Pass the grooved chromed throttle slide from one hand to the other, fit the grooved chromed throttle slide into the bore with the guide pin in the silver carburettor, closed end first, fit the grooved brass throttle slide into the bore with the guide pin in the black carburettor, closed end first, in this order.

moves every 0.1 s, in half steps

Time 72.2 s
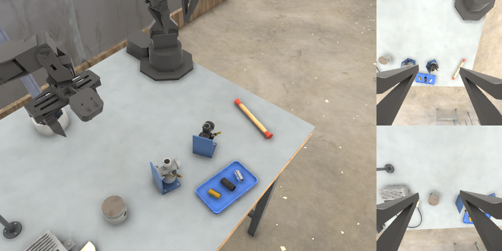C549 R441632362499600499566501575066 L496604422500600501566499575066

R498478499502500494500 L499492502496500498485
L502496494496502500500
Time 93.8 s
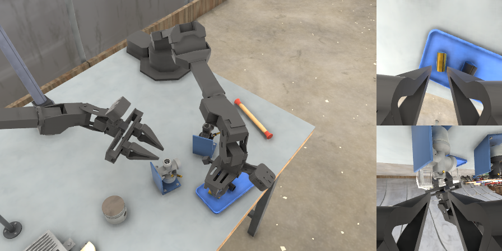C549 R486654361589532468534501594028 L524683349484598486548520585025

R402390485 L500508496
R393398476
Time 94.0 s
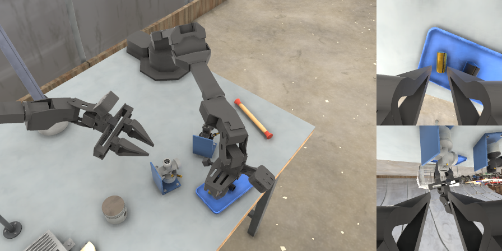C549 R479649360589532468534500594028 L524684349485598486548520585025

R392406472
R408418472
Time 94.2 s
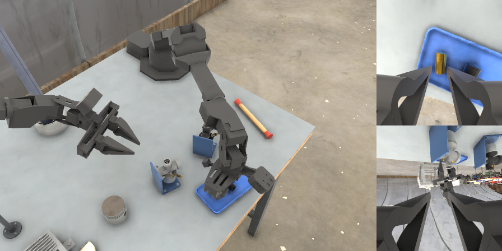C549 R471646358589532468534500594028 L524685349485598487549519585025

R428430476
R454442485
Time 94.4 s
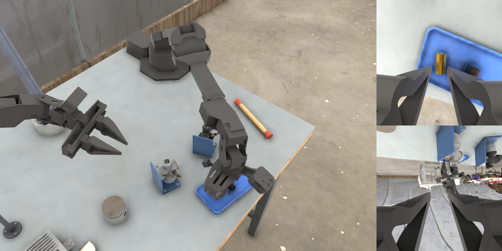C549 R465643356589532468534500594028 L524685349485598487549519585025

hold
hold
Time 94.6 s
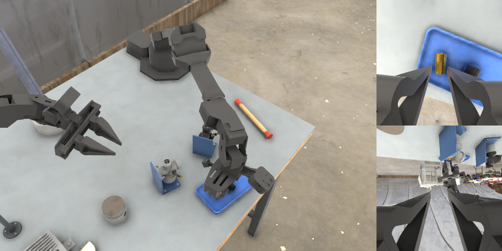C549 R463643356589532468534500594028 L524685349485598487549519585025

hold
R493454497 L502492496499500497496
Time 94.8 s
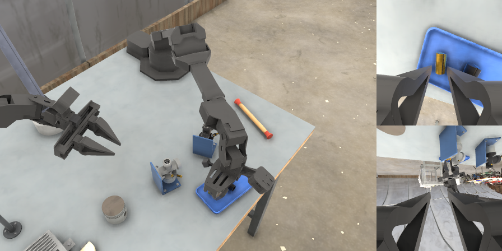C549 R463643356589532468534500594028 L524685349485598487549519585025

L502494496500500494500
hold
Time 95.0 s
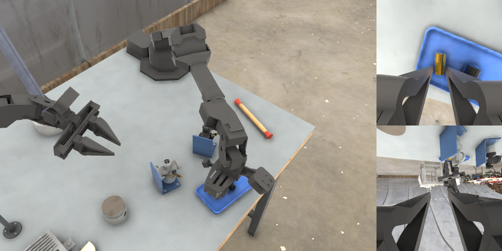C549 R463643356589532468534500594028 L524686350485598487549518585021

L502488496499502493500
hold
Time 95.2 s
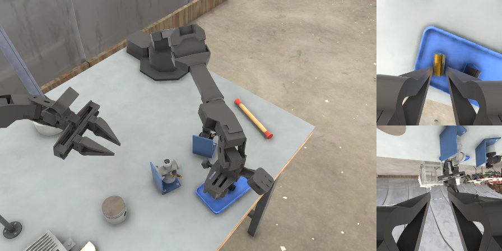C549 R463643356589532468534500594028 L524686350487598488549517585021

L500484496497502497479
hold
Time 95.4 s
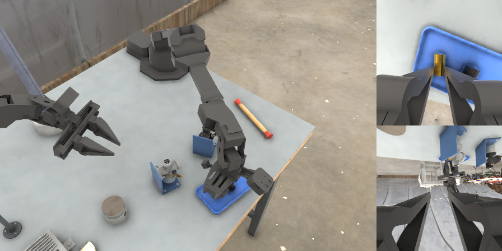C549 R463643356589532468534500594028 L524686350487599489549516585016

hold
hold
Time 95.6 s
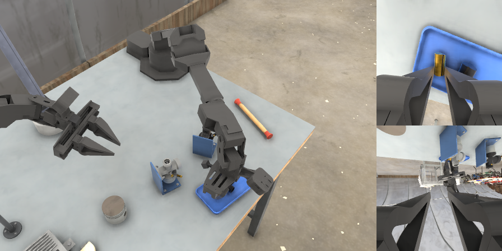C549 R463643356589532468534500594028 L524686350487599489549516585015

L500480494
L501462492493500497500
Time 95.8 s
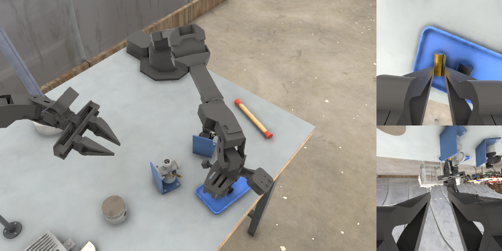C549 R463643356589532468534500594028 L524686350487599489549516585015

L503438488489500495500
L504410486484498491500
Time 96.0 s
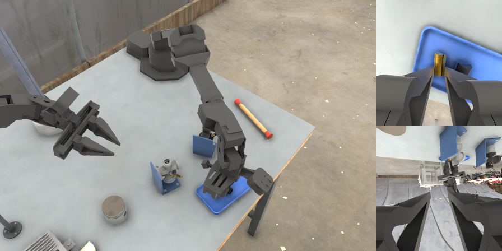C549 R463643356589532468534500594028 L524686350487599489549516585015

L503382484480496485500
L499372487483490478500
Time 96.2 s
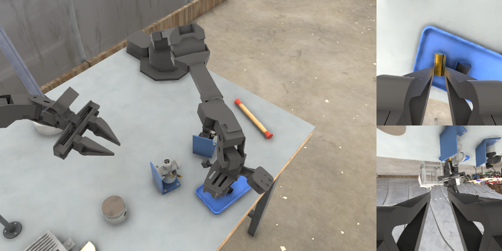C549 R463643356589532468534500594028 L524685350489599488549516586015

L498376490486484470500
L495396496493480465500
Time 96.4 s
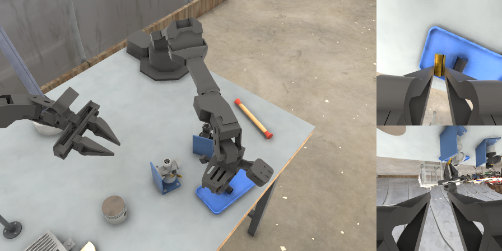C549 R463643356589532468534500594028 L524679350495599487547514587015

L495410502497476460500
L494412504495474455500
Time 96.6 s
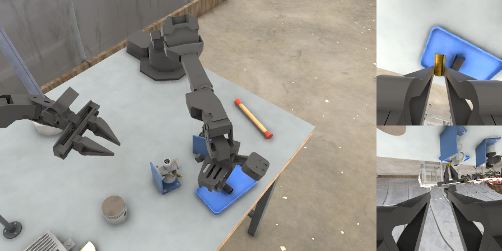C549 R463643356589532468534500594028 L524677350505599489542508590015

L493408506493474454500
L493402506490476452500
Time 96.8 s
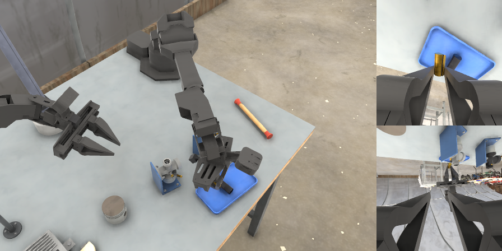C549 R463643356589532468534500594028 L524675351517598492536501593015

L492398508488476451500
L490396518486476451500
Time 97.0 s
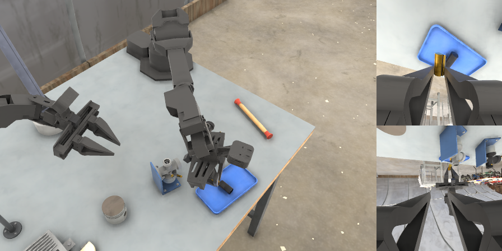C549 R463643356589532468534500594028 L523672352529595494529497596015

L489396532488476451500
L487396551491478450500
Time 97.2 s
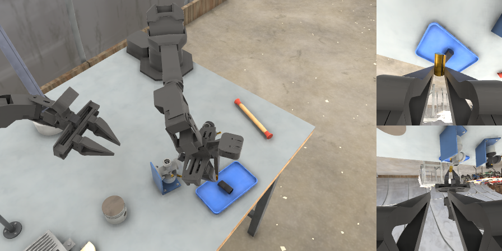C549 R463643356589532468534500594028 L522669355541591497522494597015

L489396567492478451500
L489396578491480450500
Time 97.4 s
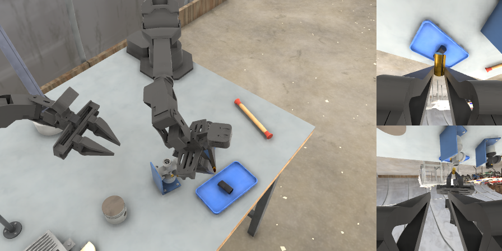C549 R463643356589532468534500594028 L521666359553585500515491598015

L488396580489482450500
L488398580485486448500
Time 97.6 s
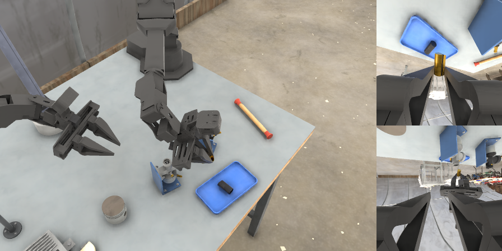C549 R463643356589532468534500594028 L520662366563578503508489599015

L488402580483488447500
L493414578485488448500
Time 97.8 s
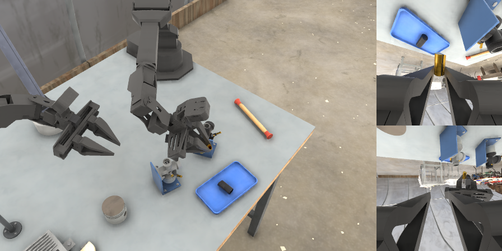C549 R463643356589532468534500594028 L519658372573568505503490599015

L497430573487488449500
L504450567491488449500
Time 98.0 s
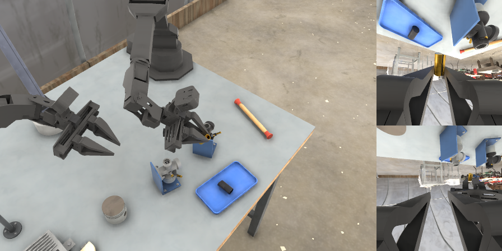C549 R463643356589532468534500594028 L519655377581558507498491600015

L508466564496488448500
L507472560497492446500
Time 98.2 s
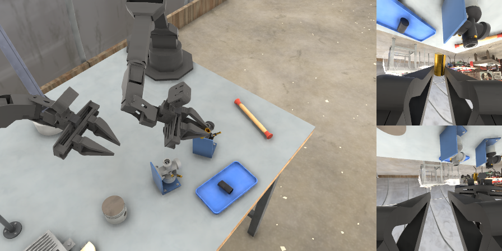C549 R463642356589532468534500594028 L519655382588547510493492599015

L505472554495494446500
L499470548493498445500
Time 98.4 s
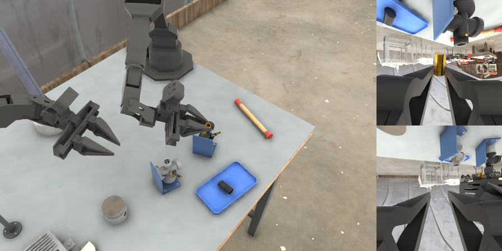C549 R463642356589532468534500594028 L520654387593534512490493599015

L497468542490502446500
L494472534491506450500
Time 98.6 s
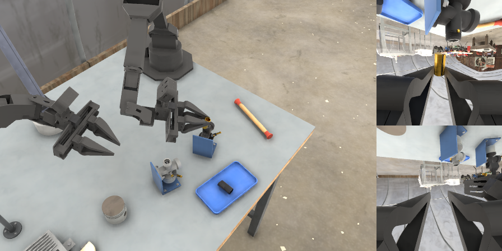C549 R463642356589532468534500594028 L520652390597521512489497599015

L493480527490508457500
L492492518492508466500
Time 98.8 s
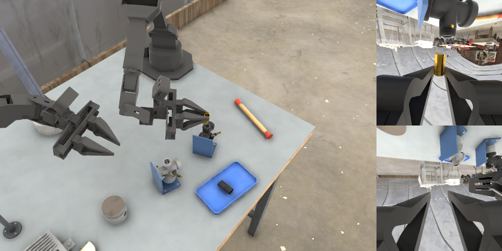C549 R463642356589532468534500594028 L520651393599510510490501599015

L495502513495506476500
L497508507
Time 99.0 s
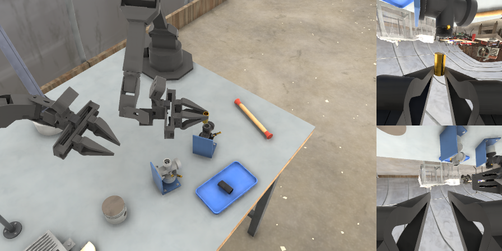C549 R463642356589532468534500594028 L519651394600503508492503600015

L497510503
L498506499
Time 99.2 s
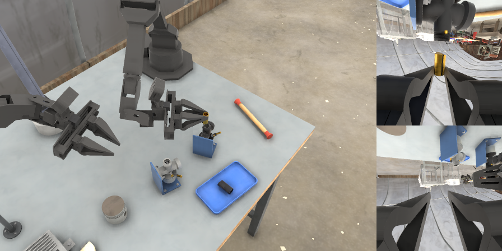C549 R463642356589532468534500594028 L519652395600501508492503600015

L498500499499502497500
hold
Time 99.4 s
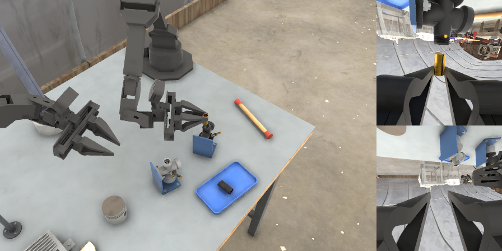C549 R462642356589532468534500594028 L519653395600500508492503600015

L498494499
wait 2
L501494498496498498500
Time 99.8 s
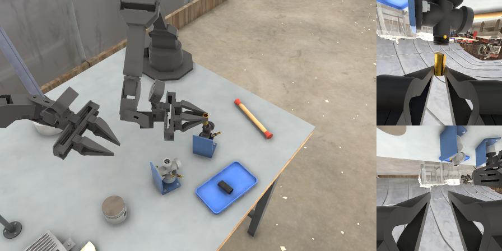C549 R462642356589532468534500594028 L519653395600500508492503600015

L503494497496494498500
L507496499497488497500
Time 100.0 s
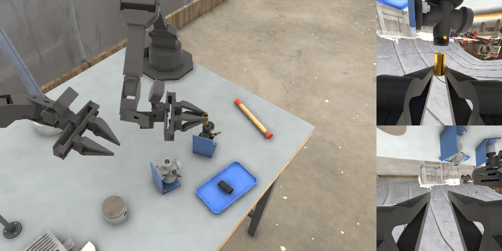C549 R462642356589532468534500594028 L519653395600500508492503600015

L509498499497484497500
L508500501498484495500
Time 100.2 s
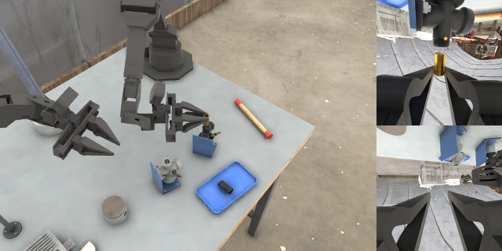C549 R462642356589532468534500594028 L520654395599499512488503599015

L506500500499486497500
hold
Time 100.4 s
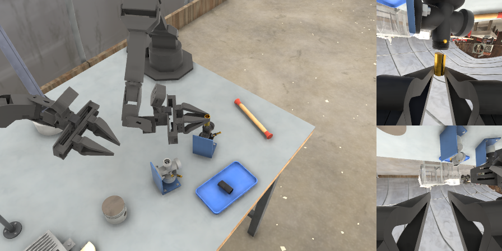C549 R462642356589532468534500594028 L520654395599498515485503599015

L503494499498494499500
hold
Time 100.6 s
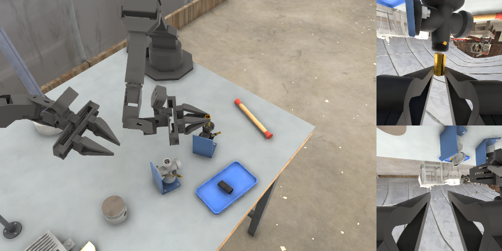C549 R462642356589532468534500594028 L520655395599498517483503599015

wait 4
L500492496496500498500
L496492494
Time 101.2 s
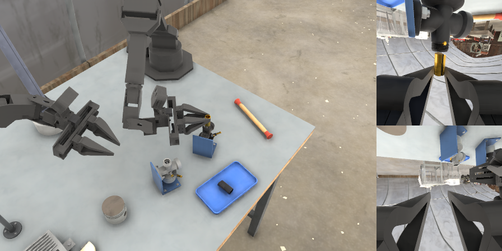C549 R462642356589532468534500594028 L520655395598498517483503598015

L496496494497502497500
L494498493
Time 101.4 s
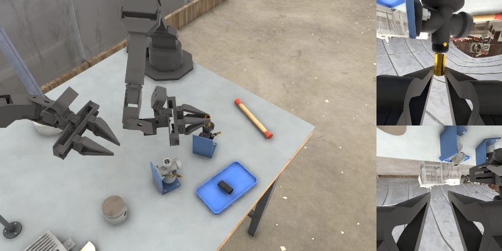C549 R462642356589532468534500594028 L520655395598498517483503598015

L494502493
L496504494499502497500
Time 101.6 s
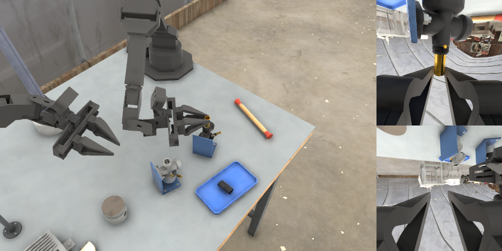C549 R462642356589532468534500594028 L520656395599498517483503599015

hold
hold
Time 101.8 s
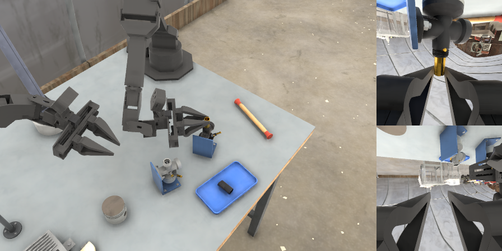C549 R462642356589532468534500594028 L520657395599497517483502599015

L498494495
hold
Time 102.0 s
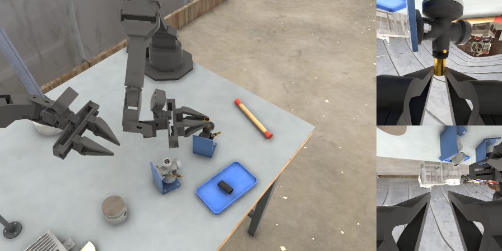C549 R462642356589532468534500594028 L520657395599497517483502599015

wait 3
L498494495
L498498495
